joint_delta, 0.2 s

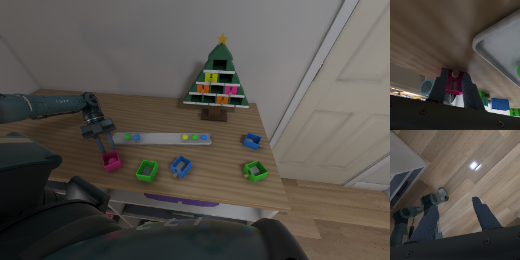R joints 19 125 -41 134 104 -56 36, 248 -420 118, -1 0 -100, -26 -97 1, 60. L joints 94 83 -124 70 -53 94 -144, 285 515 28, -34 -55 -76, 84 -53 0, 25. Torso joints 405. Base. Head 26 43. Camera 104 36 488, 66 32 -68, 44 -90 0

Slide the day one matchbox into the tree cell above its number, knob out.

L489504497514502482502500 B500500500
